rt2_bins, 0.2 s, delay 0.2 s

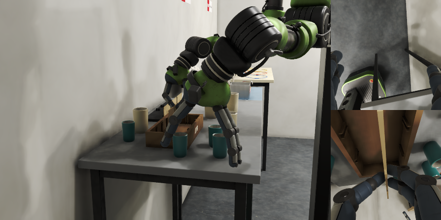R 481 76 117, 4 54 -84, -98 18 7, 0, tips 0 -8 145, 12 8 146, -12 8 146. L 425 588 137, 13 5 -99, 89 -44 10, 126, tips 0 75 145, 12 -74 147, -12 -74 147. Base. Camera 452 1235 355, 6 -98 -21, -100 -5 -2

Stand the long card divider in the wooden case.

0 128 128 128 128 128 128 255 128 128 128 128 128 128 128 128 128 128 128 128 128 128 128 0 128 128 128 128 128 128 128 128 128 128 128 128
